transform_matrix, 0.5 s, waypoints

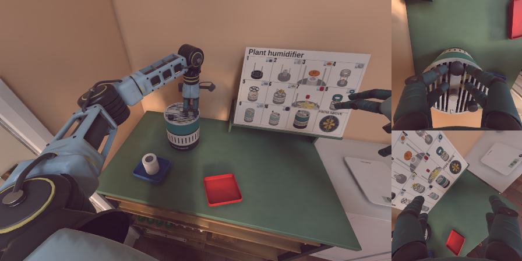R 556 -149 1185, 63 11 -77, -36 -84 -41, 112, tips 19 -66 131, 19 66 131, -19 66 131, -19 -66 131. L 571 346 1016, 0 0 -100, -89 -45 0, 31, tips 18 24 131, 19 -24 131, -19 -24 131, -19 24 131. Base. Head 32 44. Camera 124 44 1416, 61 38 -69, 53 -85 0
right matrix: 0.688 -0.357 0.632 0.556 -0.536 -0.837 0.110 -0.149 0.489 -0.415 -0.767 1.185; gripper: 0.112; thumb: 0.019 -0.066 0.131; index: 0.019 0.066 0.131; middle: -0.019 0.066 0.131; ring: -0.019 -0.066 0.131
left matrix: 0.449 -0.893 -0.003 0.571 -0.893 -0.449 0.001 0.346 -0.002 0.002 -1.000 1.016; gripper: 0.031; thumb: 0.018 0.024 0.131; index: 0.019 -0.024 0.131; middle: -0.019 -0.024 0.131; ring: -0.019 0.024 0.131
base: 0.000 0.000 0.000
head: 0.561 0.764

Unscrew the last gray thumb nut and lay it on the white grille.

right matrix: 0.688 -0.357 0.632 0.556 -0.537 -0.836 0.111 -0.149 0.488 -0.416 -0.767 1.185
left matrix: 0.159 -0.987 -0.004 0.576 -0.987 -0.159 0.001 0.348 -0.002 0.004 -1.000 1.015; gripper: 0.032; index: 0.019 -0.025 0.131; middle: -0.019 -0.023 0.131; ring: -0.019 0.023 0.131
head: 0.559 0.765
